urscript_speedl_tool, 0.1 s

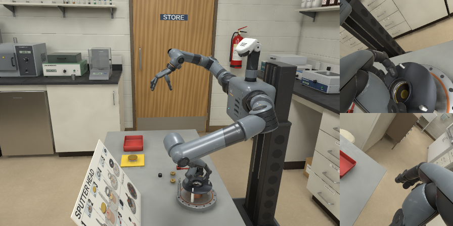R -47 391 1618, -1 100 1, -99 0 -10, 96, tips 17 -13 122, 29 106 123, 6 107 125, -18 107 121. L 118 606 895, 0 100 1, -81 0 -59, 30, tips 18 -15 108, 27 -78 110, 6 -44 75, -13 -40 67. Base. Camera 681, 1 33 95, 100 -2 0

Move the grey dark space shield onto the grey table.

speedl(in_tool([0.000, 0.000, 0.000, 0.00, 0.00, 0.00]), a=5) # right
rq_move(0) # right
set_thumb([0.000, 0.000, 0.000]) # right
set_index([0.000, 0.000, 0.000]) # right
set_middle([0.000, 0.000, 0.000]) # right
set_ring([0.000, 0.000, 0.000]) # right
speedl(in_tool([0.000, 0.000, 0.000, 0.00, 0.00, 0.00]), a=5) # left
rq_move(226) # left
set_thumb([0.000, 0.000, 0.000]) # left
set_index([-0.002, 0.011, 0.004]) # left
set_middle([0.000, 0.000, 0.000]) # left
set_ring([0.000, 0.000, 0.000]) # left
set_base([0.000, 0.000, 0.00])
